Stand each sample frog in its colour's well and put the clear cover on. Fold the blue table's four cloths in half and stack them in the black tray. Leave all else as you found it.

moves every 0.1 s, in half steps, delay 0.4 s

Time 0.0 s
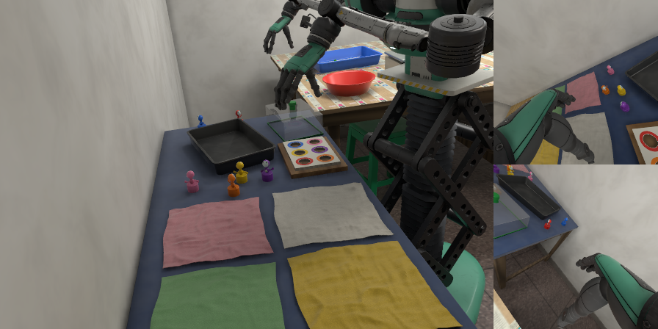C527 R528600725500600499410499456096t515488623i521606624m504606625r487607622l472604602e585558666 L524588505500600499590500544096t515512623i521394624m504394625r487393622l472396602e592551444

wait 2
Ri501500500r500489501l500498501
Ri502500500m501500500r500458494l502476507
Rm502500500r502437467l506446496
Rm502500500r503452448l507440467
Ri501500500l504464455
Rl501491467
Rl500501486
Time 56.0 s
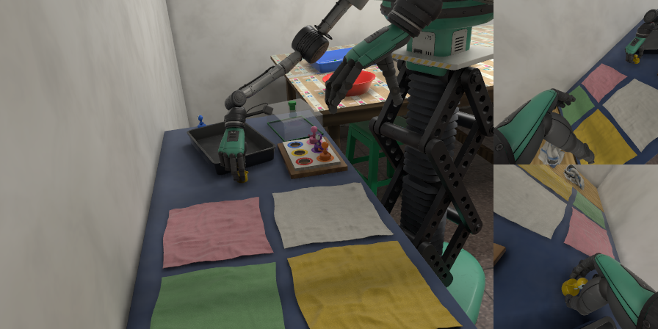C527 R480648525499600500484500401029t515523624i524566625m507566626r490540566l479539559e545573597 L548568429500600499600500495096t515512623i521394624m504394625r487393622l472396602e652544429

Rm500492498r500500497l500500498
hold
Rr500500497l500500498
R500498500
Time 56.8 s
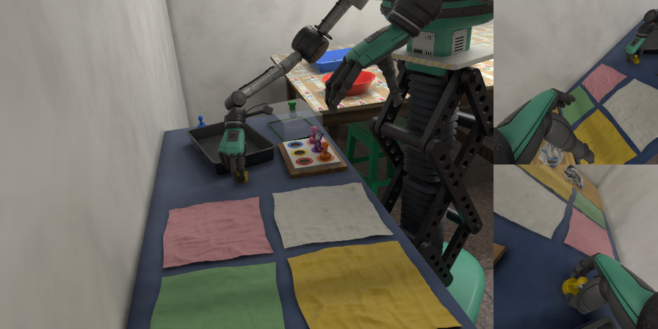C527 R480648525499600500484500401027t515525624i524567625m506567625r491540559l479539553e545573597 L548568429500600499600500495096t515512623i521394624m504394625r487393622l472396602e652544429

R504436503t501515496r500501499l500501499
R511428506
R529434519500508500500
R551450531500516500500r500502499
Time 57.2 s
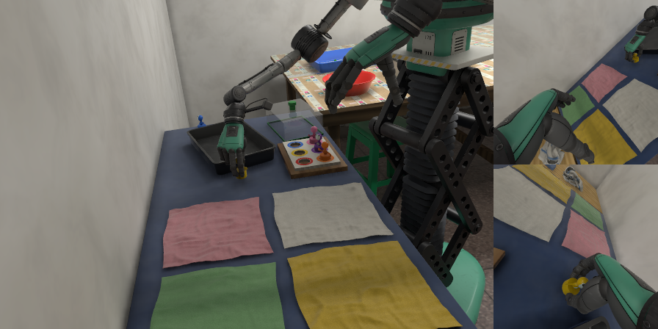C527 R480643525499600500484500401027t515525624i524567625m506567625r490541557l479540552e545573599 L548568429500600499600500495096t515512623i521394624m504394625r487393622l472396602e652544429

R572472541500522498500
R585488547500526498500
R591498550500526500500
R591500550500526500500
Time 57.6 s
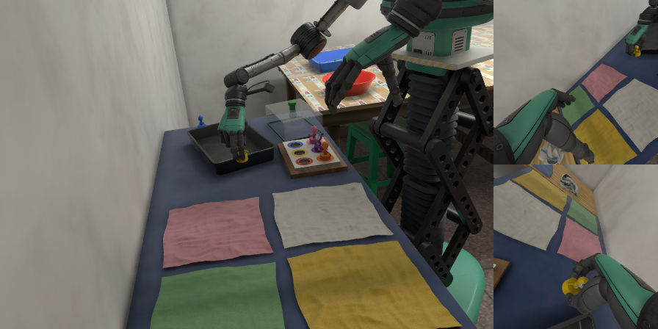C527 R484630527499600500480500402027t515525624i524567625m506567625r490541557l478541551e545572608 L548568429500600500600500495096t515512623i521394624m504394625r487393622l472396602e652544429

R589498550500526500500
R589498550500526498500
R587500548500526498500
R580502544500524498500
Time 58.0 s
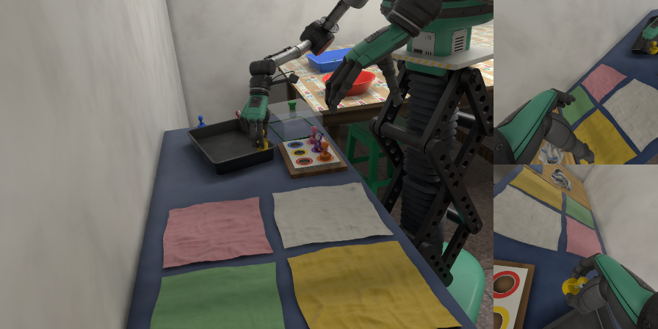C527 R501628537499600500464500407027t515525624i524567625m506567625r490543556l478541551e555574626 L548568429500600500600500495096t515512623i521394624m504394625r487393622l472396602e652544429

R565512536500520500500
R548524527500514500500
R529538517
R515544509
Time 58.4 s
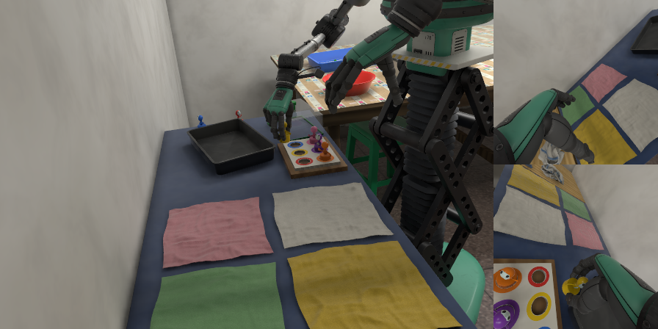C527 R518628546500600500447500415027t515525624i524567625m506567625r490543556l478541551e567572641 L548568429500600500600500495096t515512623i521394624m504394625r487393622l472396602e652544429

R506544503
R502538500
R500528500
R500518500
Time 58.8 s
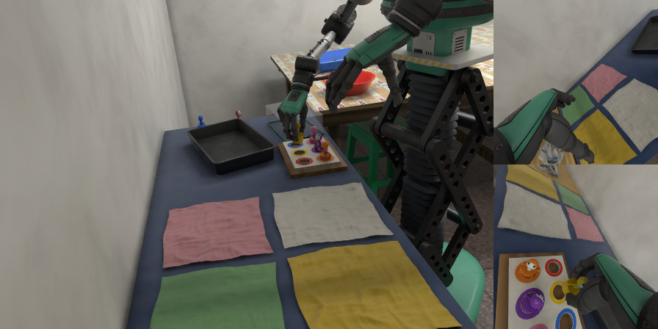C527 R527633551500600500440500420027t515525624i524567625m506567625r490543556l478541551e577571647 L548568429500600499600500495096t515512623i521394624m504394625r487393622l472396602e652544429

hold
hold
hold
hold
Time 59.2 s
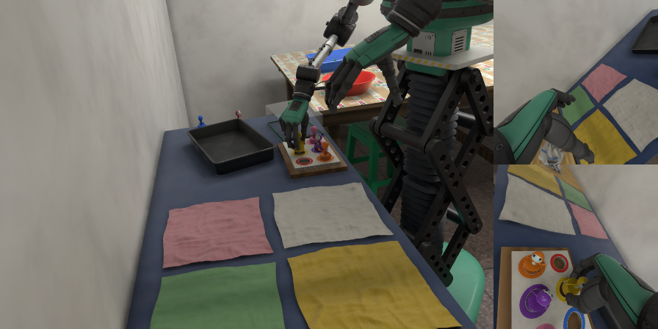C527 R527640551500600500440500420027t515525624i524567625m506567625r490543556l478541551e578573645 L548568429500600499600500495096t515512623i521394624m504394625r487393622l472396602e652544429

R502500500
R502502500
R500504500
R500504502
R500504502
R500506502
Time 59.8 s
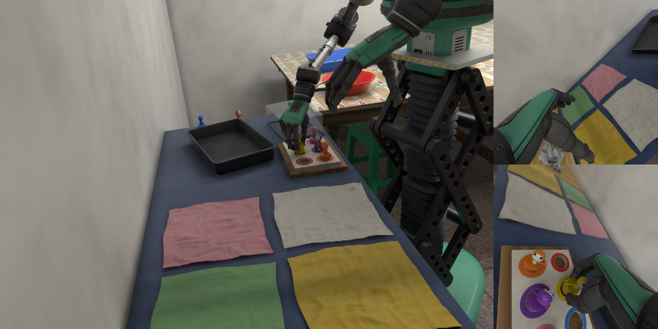C527 R527641551500600500440500420027t515525624i524567625m506567625r490543556l478541551e579573645 L548568429500600499600500495096t515512623i521394624m504394625r487393622l472396602e652544429

R500508500
R500506500
R500506500
R500506500
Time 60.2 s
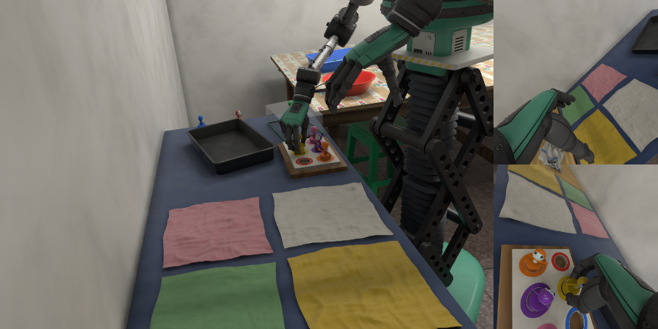C527 R527642552500600500440500420027t515525624i524567625m506567625r490543556l478541551e579573645 L548568429500600499600500495096t515512623i521394624m504394625r487393622l472396602e652544429

R500506500
hold
R500502500
hold
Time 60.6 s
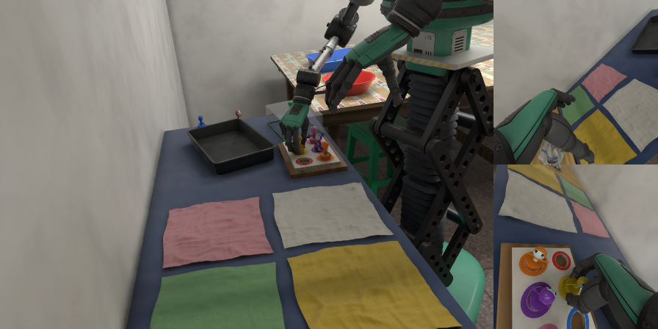C527 R527643552500600500440500420027t515525624i524567625m506567625r490543556l478541551e579573645 L548568429500600499600500495096t515512623i521394624m504394625r487393622l472396602e652544429

hold
hold
Rt501507499i499496500m500496499
Rt500501500i500499500m500499500
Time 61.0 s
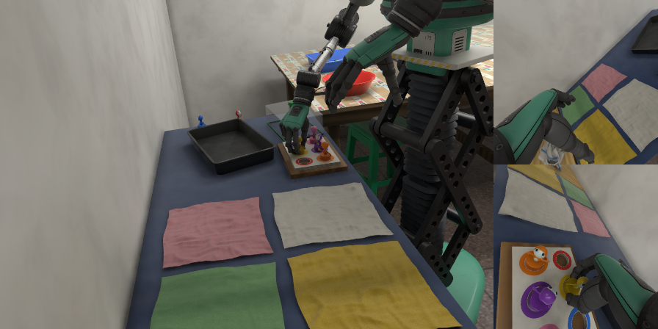C527 R527644552500600500440500420027t515525624i524567625m506567625r490543556l478541551e579574644 L548568429500600499600500495096t515512623i521394624m504394625r487393622l472396602e652544429

Rt500499500i500501500m500501500
Rt500499500i500502500m500502500
Rt500499500i500502500m500502500
Rt500498500i500503500m500503500
Rt500492500i500508500m500509500r500499504l500499501
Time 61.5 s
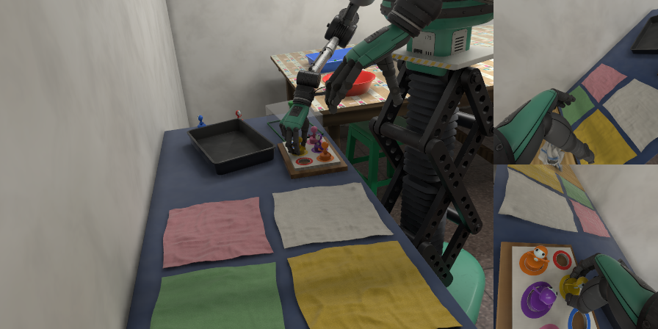C527 R527644552500600500440500420029t515524625i524567626m506567626r490543556l478541551e579574644 L548568429500600499600500495096t515512623i521394624m504394625r487393622l472396602e652544429

Rt500492500i500509500m500510500l501498505
Rr500497504
Rr500499505l500499503
Rr500499505l500500502
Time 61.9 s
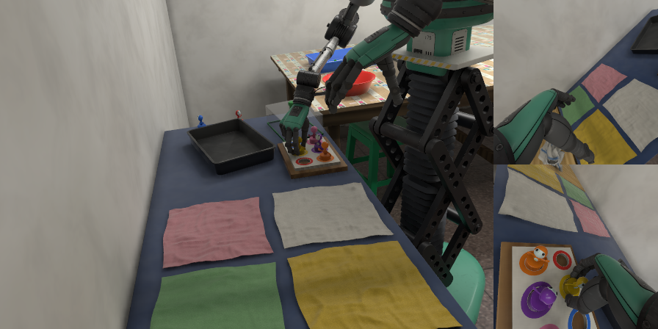C527 R527644552500600500440500420034t515522625i524571626m506571626r490543556l478541551e579574644 L548568429500600499600500495096t515512623i521394624m504394625r487393622l472396602e652544429

Rr500500504l500500502
hold
Rr500500501l500500502
hold
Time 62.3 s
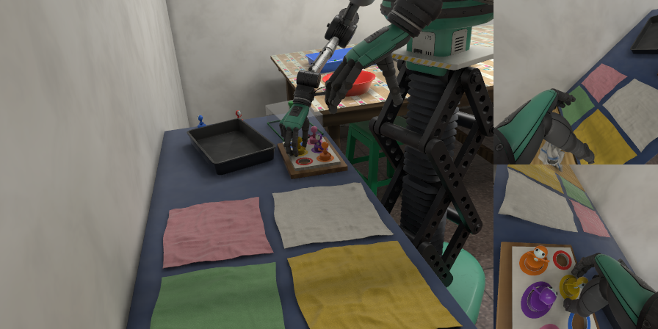C527 R527644552500600500440500420050t515515625i524579626m506580626r490540563l478539556e579574644 L548568429500600499600500495096t515512623i521394624m504394625r487393622l472396602e652544429

hold
R500490500t500498500i500502500m500502500l501500501
R500478500
R500464500
R502452500
R500436500
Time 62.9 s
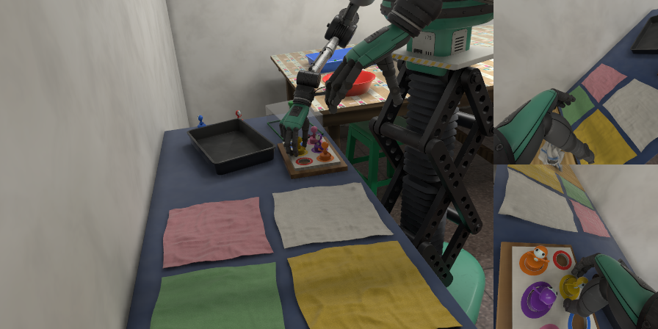C527 R527644552500600500440500420050t515514625i524579626m506580626r490540566l478539559e579574644 L548568429500600499600500495096t515512623i521394624m504394625r487393622l472396602e652544429

R497426506500502500500
R486430522500508500500
R474444542500516498500
R462468565500524500500
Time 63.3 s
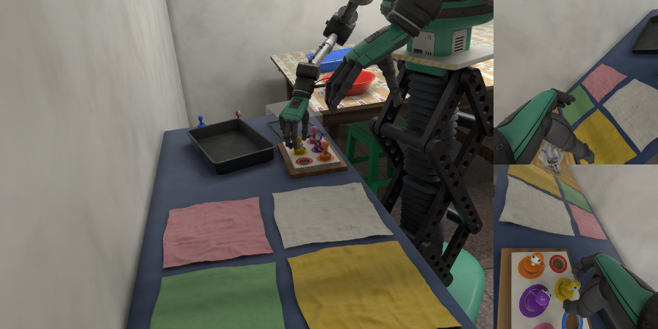C527 R527636552500600500440500420054t515513625i524581626m506582626r490540566l479539560e578572646 L548568429500600499600500495096t515512623i521394624m504394625r487393622l472396602e652544429

R454488581500530500500
R448500592500534500500
R445502594500536500500
R445502594500536500500
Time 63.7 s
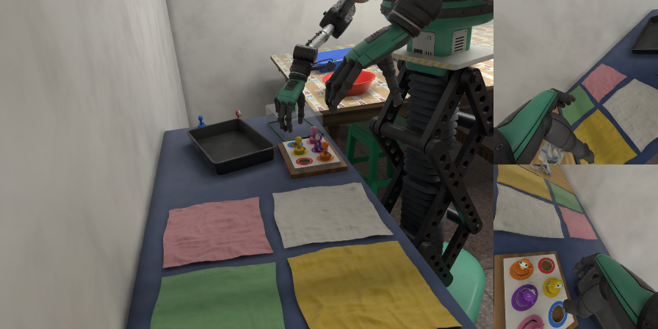C527 R524624557500600500434500425054t515513625i524581626m506582626r490540566l479539560e576566651 L548568429500600499600500495096t515512623i521394624m504394625r487393622l472396602e652544429

R445502596502536500500
R443502596502536500500
R445502596502536500500
R445502596500536502500
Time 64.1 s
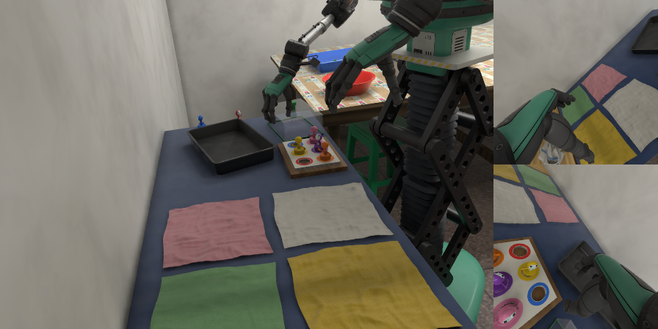C527 R514623576500600500418500442054t515513625i524581626m506582626r490540566l479539560e580557658 L548568429500600499600500495096t515512623i521394624m504394625r487393622l472396602e652544429

R445502598500536502500
R445502598502536500500e506500501
R445502596502536500500e498500500
R443502596502536500500
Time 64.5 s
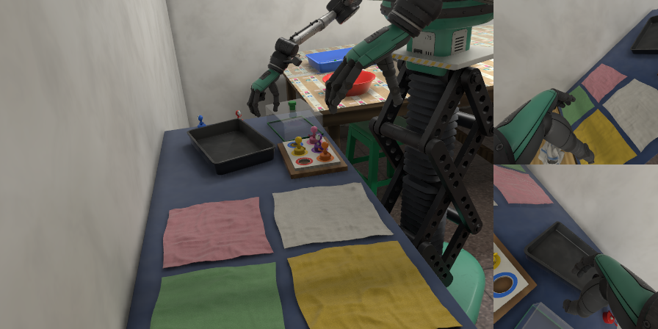C527 R503624595501600500407501464054t515513625i524581626m506582626r490540566l479539560e585555661 L548568429500600499600500495096t515512623i521394624m504394625r487393622l472396602e652544429

R445502596500536500500
R445500596502536502500
R447502594502536502500
R454504581502534500500
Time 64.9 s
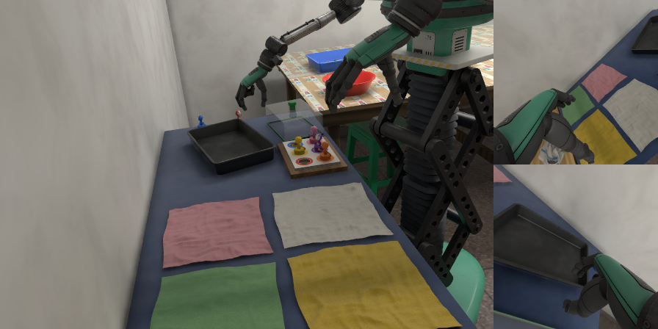C527 R492625614501600500401500488054t515513625i524581626m506582626r490540566l479539560e587555661 L548568429500600499600500495096t515512623i521394624m504394625r487393622l472396602e652544429

R462510565500532500500
R471530548502520500500e478510488
R479550537
R488562524502502500500
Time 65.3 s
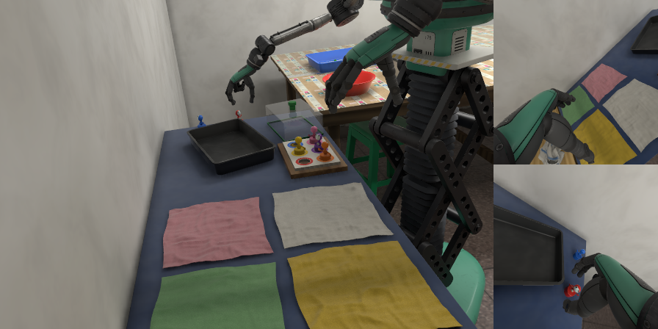C527 R482625634500600500401500513054t515513625i524581626m506582626r490540566l479539560e584557660 L548568429500600499600500495096t515512623i521394624m504394625r487393622l472396602e652544429

R496562510
R502556502
R502550500
R500540500
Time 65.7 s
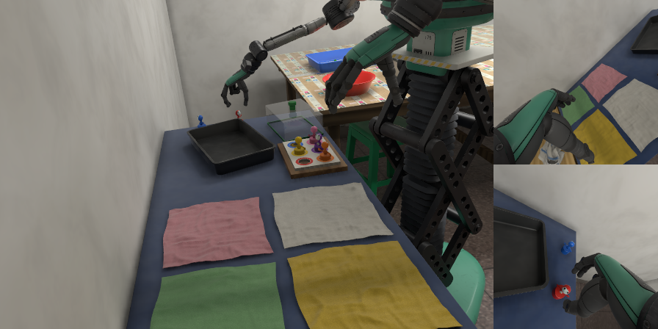C527 R476632643501600500403501525054t515513625i524581626m506582626r490540566l479539560e580559657 L548568429500600499600500495096t515512623i521394624m504394625r487393622l472396602e652544429

R500532498
R500520500
R502514500
R500508502
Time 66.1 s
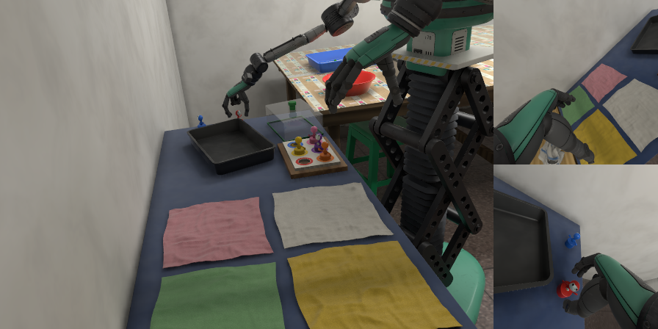C527 R476644643501600500403501525054t515513625i524581626m506582626r490540566l479539560e578564653 L548568429500600499600500495096t515512623i521394624m504394625r487393622l472396602e652544429

hold
hold
hold
R500502500t500502500i500499500m500498500
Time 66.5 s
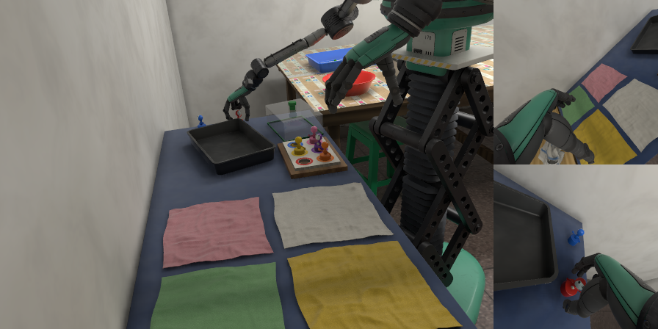C527 R476648643500600500403500525054t515513625i524581626m506582626r490540566l479539560e577566651 L548568429500600499600500495096t515512623i521394624m504394625r487393622l472396602e652544429

R500506500t500507499i500497499m500496499r500500499l500500499
Rt500502500i500499500m500499500r500500501l500499500
R502502500t500506499i500496500m500496499r500500499l500500499
Rt500498500i500499500m500499500r500500501l500500501
R500500500t500498500
Ri500501500m500501500
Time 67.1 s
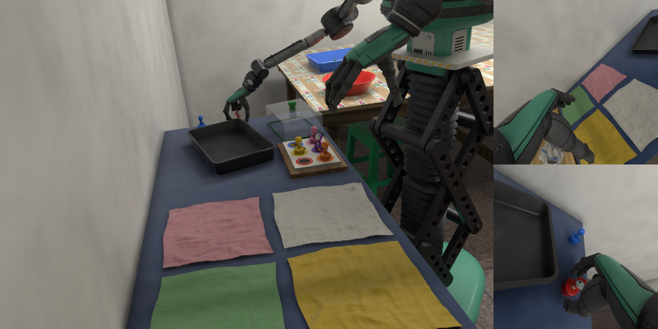C527 R476649643500600500403500525049t515515624i524579625m506580626r490540566l479539559e577567650 L548568429500600499600500495096t515512623i521394624m504394625r487393622l472396602e652544429

Ri500501500
Rt500505500i500495500m500495500
Ri500495500m500495500
Rt500505500i500495500m500495500
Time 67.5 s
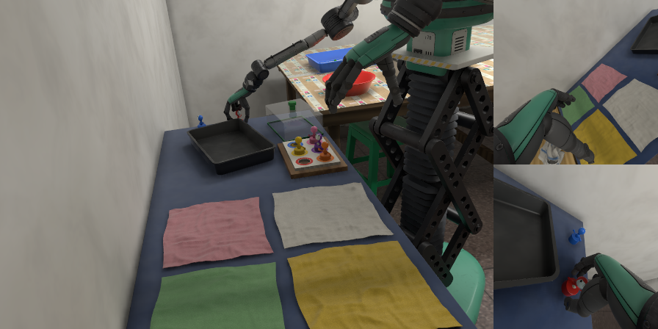C527 R476649643500600500403500525047t515516624i524578625m506578625r490540566l479539560e577567650 L548568429500600499600500495096t515512623i521394624m504394625r487393622l472396602e652544429

Rt500504500i500495500m500495500
Rt500504500i500495500m500495500
Rt500504500i500495500m500495500
Rt500504500i500495500m500495500
Rt500499500i500499500m500495500
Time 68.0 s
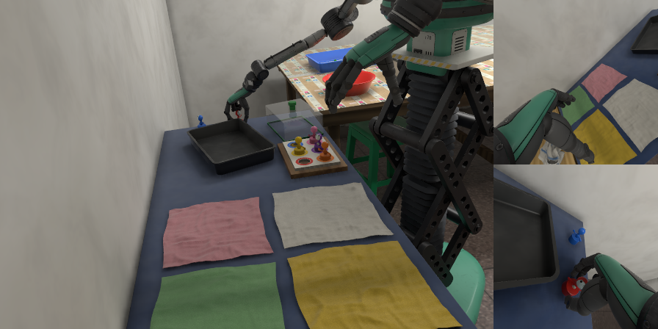C527 R476649643500600500403500525038t515520624i524573625m506573625r490540566l479539560e577567650 L548568429500600499600500495096t515512623i521394624m504394625r487393622l472396602e652544429

Rt500503499i500499499m500499499r500500499l500500499
Rt501510498i499497499m500498499r500500498l500500498
Rt501512498i499496499m500498499r500500497l501500497
Ri499495499m500496499r500500497
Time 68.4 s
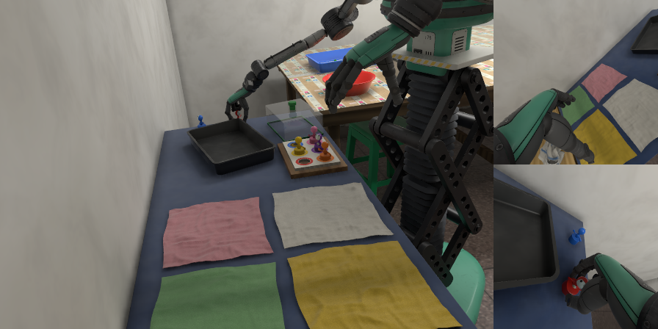C527 R476649643500600500403500525029t515523624i524568626m506567625r490540566l479539560e577567650 L548568429500600499600500495096t515512623i521394624m504394625r487393622l472396602e652544429

Ri499494499m500495498r500500497l501501497
Rr500500497
Rr500500497l500500498
Rt500510498r500500497l500500498
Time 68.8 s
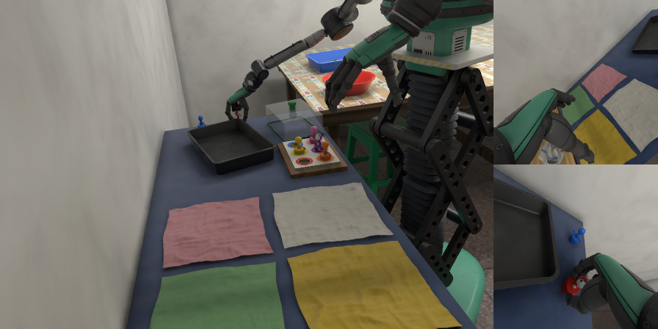C527 R476649643500600500403500525028t515525624i524568625m506567625r490540564l479539558e577567650 L548568429500600499600500495096t515512623i521394624m504394625r487393622l472396602e652544429

hold
Rt500511498i499494499r500501497l500501498
R500490500l500501498
R500480500
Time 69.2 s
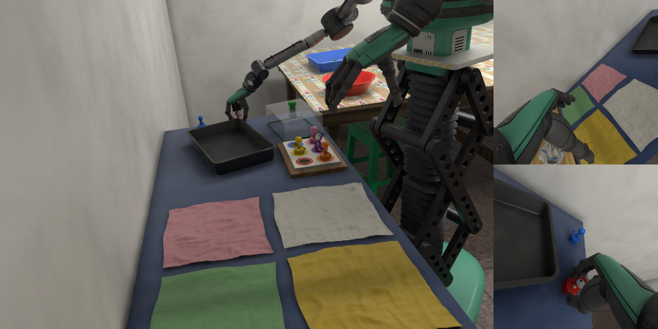C527 R476649643500600500403500525027t515525624i524567625m507567625r490540561l479540555e577567650 L548568429500600499600500495096t515512623i521394624m504394625r487393622l472396602e652544429

R500464500t501511497r499501499l500501499
R500452498
R500436498
R501424496i500493498r500502499
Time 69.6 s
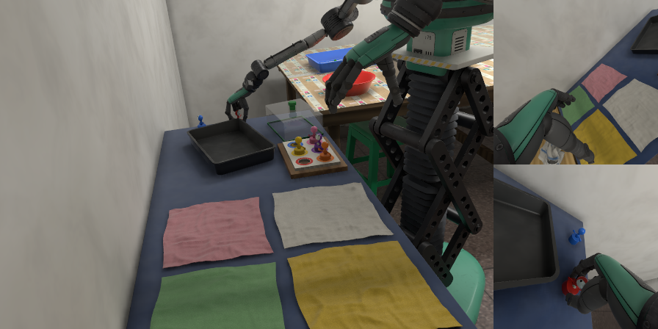C527 R476648643500600500403500525027t515525624i523567626m507567625r491541557l479541552e577567650 L548568429500600499600500495096t515512623i521394624m504394625r487393622l472396602e652544429

R505416485t501512497m499494498e509462530
R511416469500498500500t502513497
R519440450500486500500t502514497
R523466435498476500500i498493498m500494498
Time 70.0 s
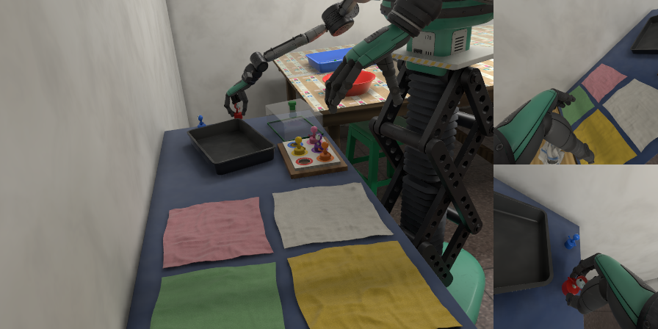C527 R476640643500600500403500525027t515525624i523567626m507567625r490541557l478541551e579563654 L548568429500600499600500495096t515512623i521394624m504394625r487393622l472396602e652544429

R530488420498470498500
R534496410500470500500
R536500407500470500500e502496502
R539500405500470500500e498494502
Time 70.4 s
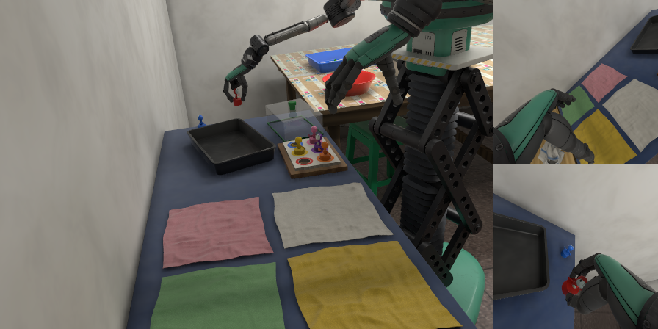C527 R478624638500600501402500522027t515525624i524567625m506566625r490543556l478542551e581557659 L548568429500600499600500495096t515512623i521394624m504394625r487393622l472396602e652544429

R537498405498470500500e492496501
R537498405498472500500e489502496
R537500405498472500500
R537498405500470500500
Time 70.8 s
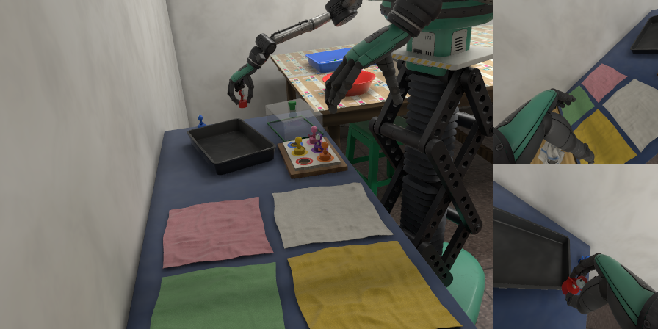C527 R484623621500600500400500502027t515525624i524567625m506566625r490543556l478542551e583557660 L548568429500600499600500495096t515512623i521394624m504394625r487393622l472396602e652544429

R537498405500470500500
R537498405500472500500
R536498407498472498500
R536500407498472498500
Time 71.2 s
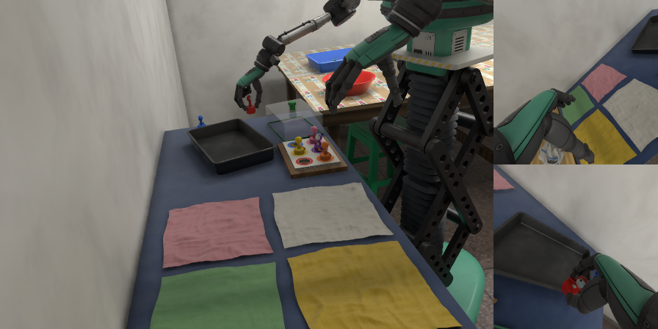C527 R491622602500600500402500482027t515525624i523567625m506566625r490543556l478542551e581557659 L548568429500600499600500495096t515512623i521394624m504394625r487393622l472396602e652544429

R536498407498470500500
R538500409500470500500
R539498417500470500500
R542500422498472500500
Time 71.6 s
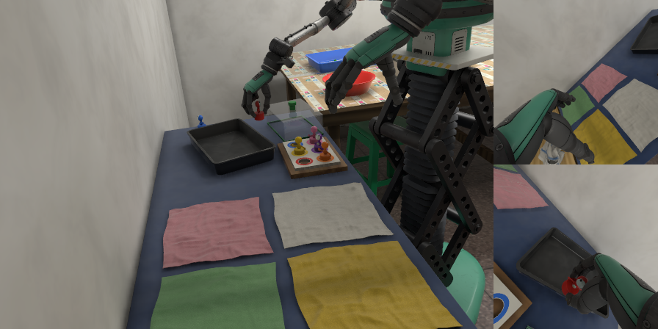C527 R498622583500600500407500463027t515525624i523567625m506566625r490543556l478542551e577560656 L548568429500600499600500495096t515512623i521394624m504394625r487393622l472396602e652544429

R548500423498476500500
R556502420498480500500t500513497i499492498
R562502421500480500500
R566504424500480500500
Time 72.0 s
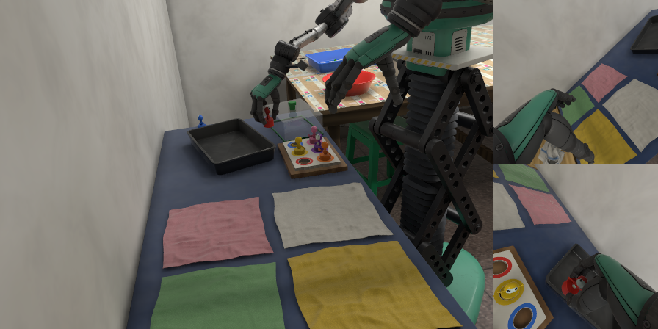C527 R506622565500600501417500444027t515525624i523567625m506566625r490543556l478542551e572565650 L548568429500600499600500495096t515512623i521394624m504394625r487393622l472396602e652544429

R567510430500478500500
R561518440498480498500
R544534457498486498500
R527552474
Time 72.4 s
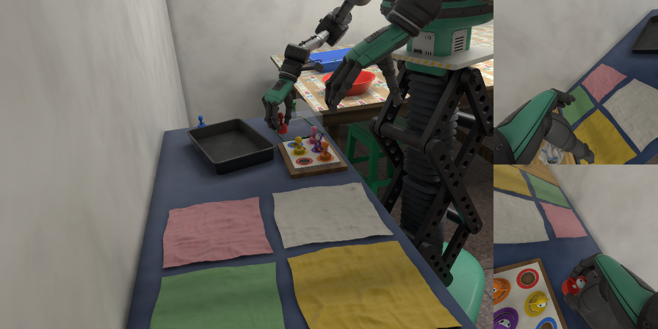C527 R516622549499600500427500432027t514525624i524567625m506566625r490543556l478542551e571572643 L548568429500600499600500495096t515512623i521394624m504394625r487393622l472396602e652544429

R512560490500498500500
R505554497
R500544500
R500536502
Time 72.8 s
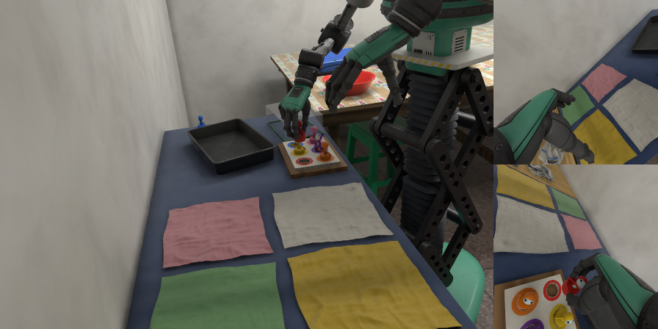C527 R528625537500600500436500423027t514525624i524567625m506566625r490543556l478542551e572578636 L548568429500600499600500495096t515512623i521394624m504394625r487393622l472396602e652544429

R500526502
R500516500
R500508500
hold
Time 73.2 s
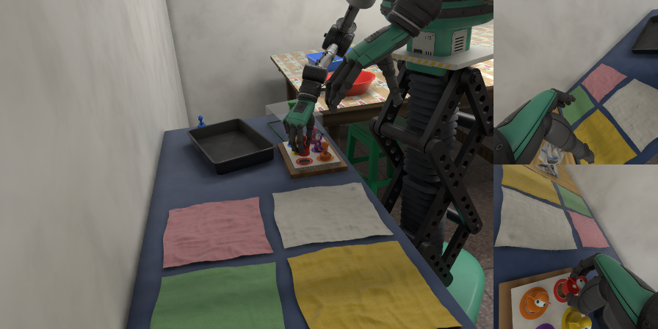C527 R529636535500600500437500422027t514525624i524567625m506566625r490543556l478542551e575580634 L548568429500600499600500495096t515512623i521394624m504394625r487393622l472396602e652544429

hold
hold
hold
R498500500
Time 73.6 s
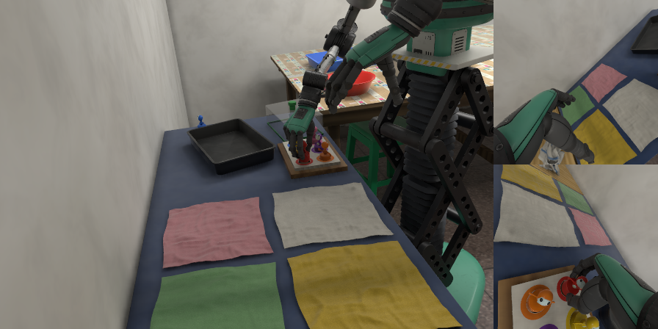C527 R529640535500600500437500422027t514525624i524567625m506566625r490543556l478542551e576581633 L548568429500600499600500495096t515512623i521394624m504394625r487393622l472396602e652544429

hold
R498500498
R500502498
R500504500
R500506502
R500508502
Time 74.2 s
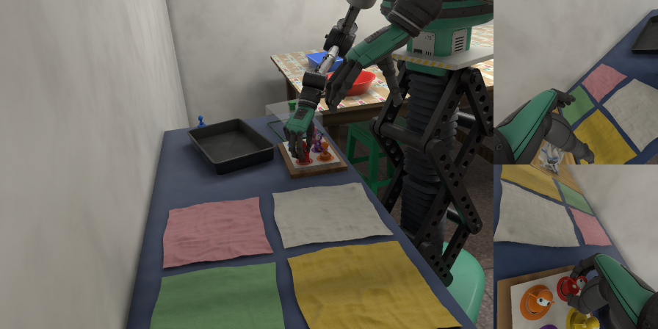C527 R529641535500600500437500422027t514525624i524567625m506566625r490543556l478542551e576581633 L548568429500600499600500495096t515512623i521394624m504394625r487393622l472396602e652544429

R500508500
R500506500
R500506500
R500506500
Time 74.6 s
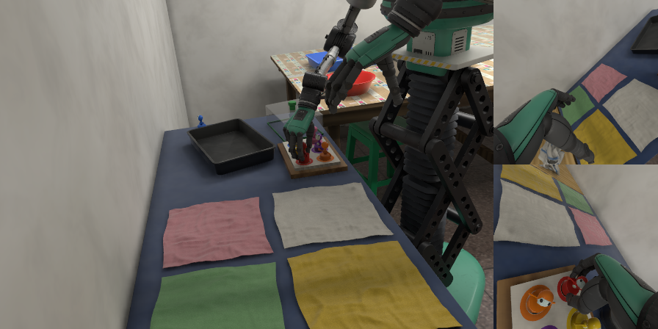C527 R529641535500600500437500422027t514525624i524567625m506566625r490543556l478542551e576581633 L548568429500600499600500495096t515512623i521394624m504394625r487393622l472396602e652544429

hold
R500502500
Rt502513497
hold
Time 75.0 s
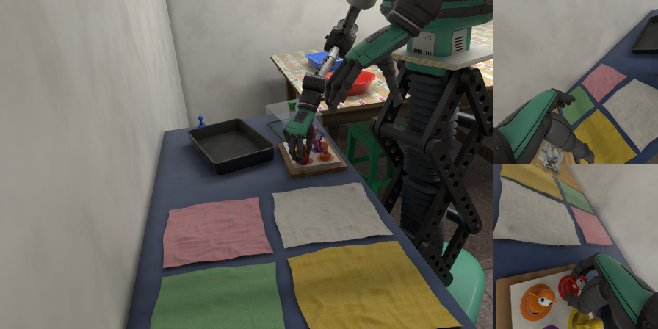C527 R529643535500600500437500422027t514525624i524567625m506566625r490543556l478542551e576581632 L548568429500600499600500495096t515512623i521394624m504394625r487393622l472396602e652544429

hold
Rt501507499i499496499m500497499
Rt499500500i500499500m500500501
Rt500499500i500501500m500501500
Rt500499500i500502500m500502500
